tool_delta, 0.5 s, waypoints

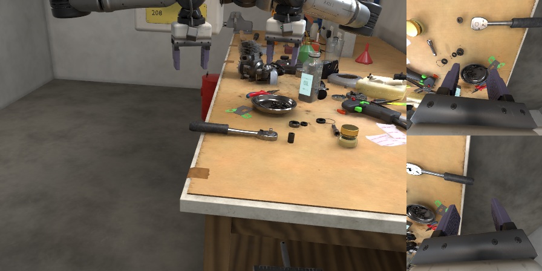R -26 247 969, 0 100 0, -97 0 -23, 62. L 220 237 1006, 0 100 0, -94 0 35, 54. Camera 446, 1 42 91, 100 -3 0

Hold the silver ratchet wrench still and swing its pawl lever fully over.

R510461536500501455501 L539509539500500535486
